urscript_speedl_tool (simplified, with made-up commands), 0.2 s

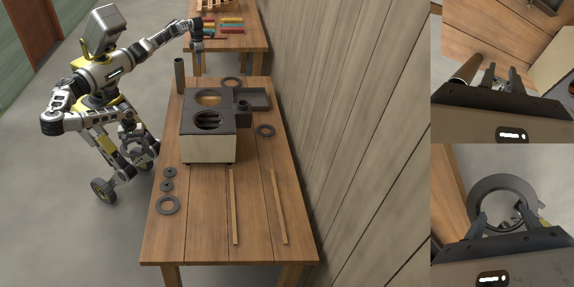R -393 1001 1066, 0 100 0, -98 0 -19, 71. L -97 808 1546, 0 100 -1, 23 -1 -97, 30. Base. Camera 1065, 0 68 73, 100 1 0

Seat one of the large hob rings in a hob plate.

right: speedl(in_tool([0.000, 0.000, 0.000, 0.00, 0.00, 0.00]), a=5)
right: rq_move(82)
left: speedl(in_tool([0.000, 0.000, 0.000, 0.00, 0.00, 0.00]), a=5)
left: rq_move(186)
set_base([-0.004, 0.000, 0.07])
